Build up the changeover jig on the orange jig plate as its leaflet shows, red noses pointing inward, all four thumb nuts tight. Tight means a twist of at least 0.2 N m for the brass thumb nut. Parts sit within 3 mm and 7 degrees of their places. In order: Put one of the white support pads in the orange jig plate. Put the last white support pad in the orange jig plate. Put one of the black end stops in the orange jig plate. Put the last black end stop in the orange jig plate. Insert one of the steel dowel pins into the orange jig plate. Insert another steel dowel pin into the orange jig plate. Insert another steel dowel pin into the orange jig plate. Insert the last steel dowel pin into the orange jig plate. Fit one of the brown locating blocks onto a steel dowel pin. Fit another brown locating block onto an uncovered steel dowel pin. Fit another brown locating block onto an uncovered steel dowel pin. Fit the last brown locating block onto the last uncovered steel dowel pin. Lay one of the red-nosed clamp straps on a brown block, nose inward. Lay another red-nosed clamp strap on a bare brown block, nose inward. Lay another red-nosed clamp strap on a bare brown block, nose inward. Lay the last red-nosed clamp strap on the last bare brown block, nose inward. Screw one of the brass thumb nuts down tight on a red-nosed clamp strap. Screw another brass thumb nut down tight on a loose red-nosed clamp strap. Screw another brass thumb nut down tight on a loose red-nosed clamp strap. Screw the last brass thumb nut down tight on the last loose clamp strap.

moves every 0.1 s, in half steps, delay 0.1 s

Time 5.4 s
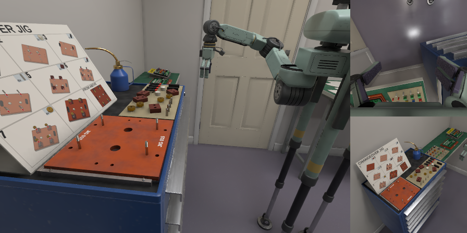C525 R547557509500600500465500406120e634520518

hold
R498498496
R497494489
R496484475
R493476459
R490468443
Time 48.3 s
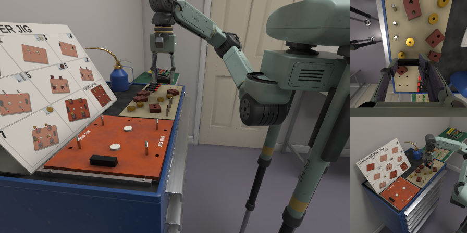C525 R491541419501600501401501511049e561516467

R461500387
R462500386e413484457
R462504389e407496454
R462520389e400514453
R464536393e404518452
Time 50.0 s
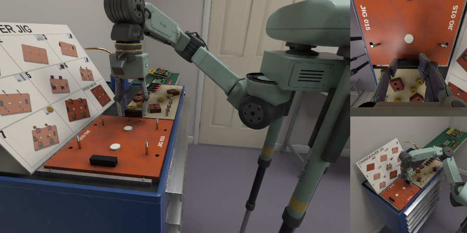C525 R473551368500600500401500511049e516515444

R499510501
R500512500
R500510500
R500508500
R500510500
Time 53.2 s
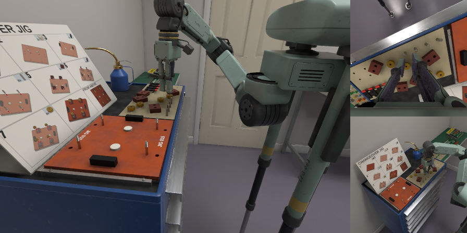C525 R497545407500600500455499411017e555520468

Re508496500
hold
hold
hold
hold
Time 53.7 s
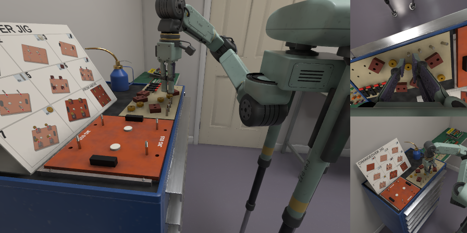C525 R498546408500600500459500409017e556519468

R501510499
R501520499
R500526500
R500526500
R500522500
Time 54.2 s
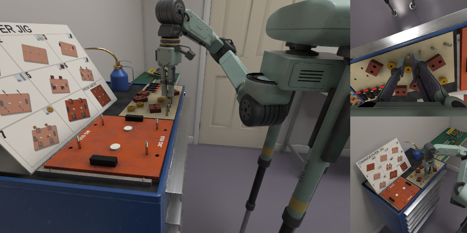C525 R498550408500600500458500409017e556521468

R500518500
R500516500
R500512500
R500508500
hold
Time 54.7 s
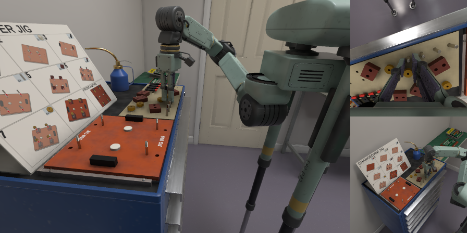C525 R498554408500600500458500409017e556524470

hold
R500500500500500500483
hold
hold
hold
hold
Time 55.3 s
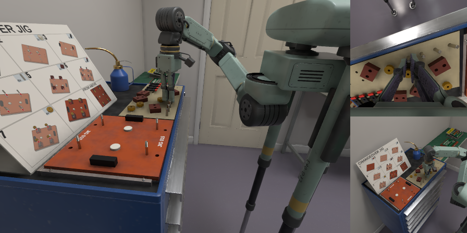C525 R498554408500600500458500409007e556524470

hold
hold
hold
hold
hold
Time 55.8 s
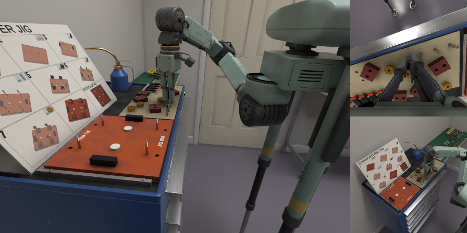C525 R498554408500600500458500409006e556524470

R500492500
R500482500
R500466500
R500454500e501474490
R500448500e501470487
R500448497e498472487
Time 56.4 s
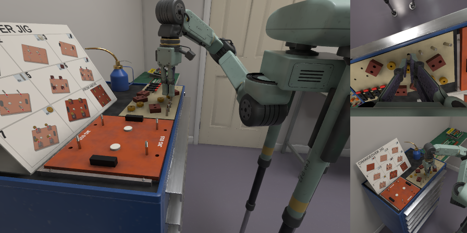C525 R498546408500600500459500409006e556519467

R494458492500496500500e488478487
R486474480500494500500
R471488461500492500500
R455496439500490500500
R440500417500490500500
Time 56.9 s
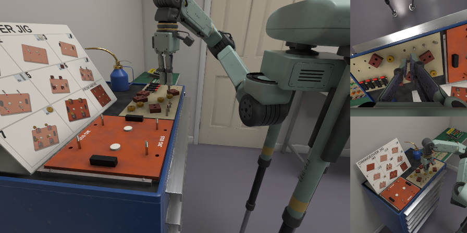C525 R495539403500600500462500408006e551514464

R429500402500490500500e414464437
R425500395499490501500e404478430
R423500394499490504500e389502426
R423502394500490503500
R423502394499488501500
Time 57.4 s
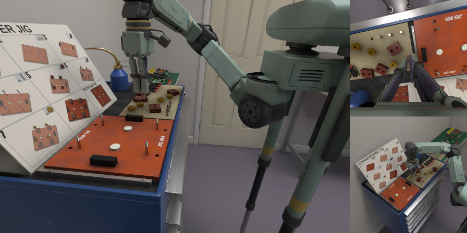C525 R476538378501600500471501404006e525509447

R426500394499488501500
R423500394497490503500
R423502397499490504500
R426502399500490503500
R437502412500490503500
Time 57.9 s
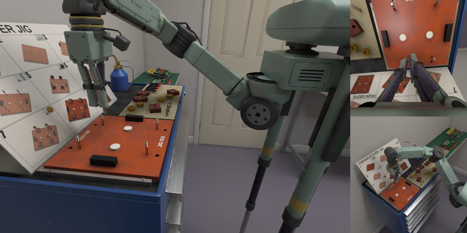C525 R453538348501600500482501402006e501509413

R451502429497490503500
R466500454497492503500
R479504476500494503500
R491522492
R497538497
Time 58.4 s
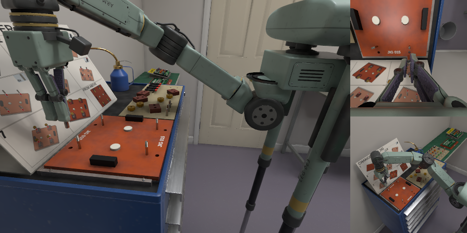C525 R444539334500600500489500401006e496511400

R499540501
R500534500499500499500
R500524500
R500514500
R500508500
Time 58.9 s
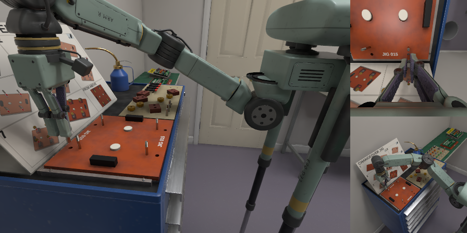C525 R443548334500600500489500401006e495515403

R500506500
hold
hold
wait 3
R500504500
R500508500
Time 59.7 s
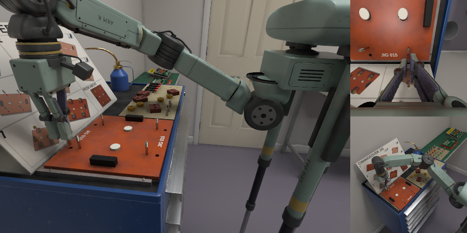C525 R443549334500600500489500401006e494515403

R500510500
R500510500
R500508500
R500508500
R500508500
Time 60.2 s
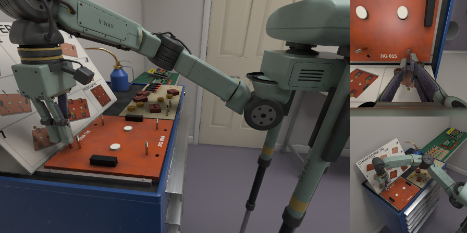C525 R443551334500600500489500401006e494516404

R500508500
R500508500
R500506500
R500504500
hold
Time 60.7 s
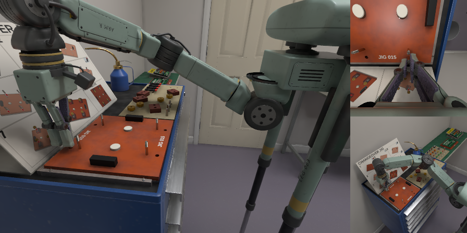C525 R443553334500600500489500401006e494517404

hold
R500502500500500500510
hold
hold
hold
hold
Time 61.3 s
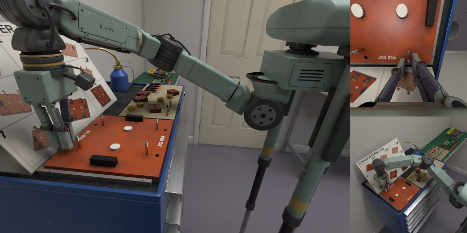C525 R443554334500600500489500401017e494517405

hold
R500490500
R500480500
R500462500
R501452501
R507458507e514474494
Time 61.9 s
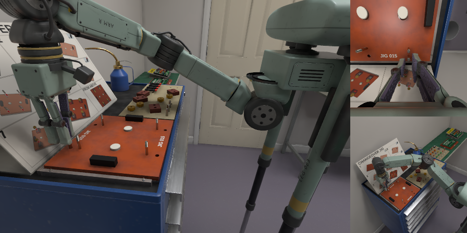C525 R443549334500600500489500401017e494516403

R516472515
R532486531
R548496545
R566500564
R579498576
